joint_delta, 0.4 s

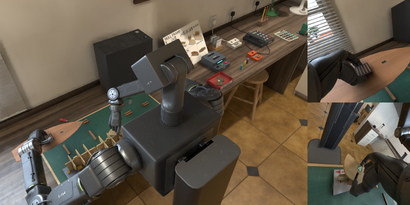R joints 73 15 -105 57 128 -74 -112, 482 -36 113, -2 4 -100, -78 62 4, 30, tips 13 11 91, 13 69 92, 5 38 54, -9 35 48, -18 34 44. L joints 25 44 -26 82 66 -34 7, 620 290 172, 26 -42 -87, -96 1 -29, 28, tips 13 -19 104, 19 -60 105, 6 -60 105, -8 -36 47, -18 -35 42. Torso joints 807. Base. Camera -317 370 1135, 57 -46 -68, -63 -78 0

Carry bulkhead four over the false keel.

R484505504502489525489485t499502499i500497500m500500500r500500500l500499501 L500500500500500500500485t503475492i499515496m499511496r500500500l501501501 B500500500
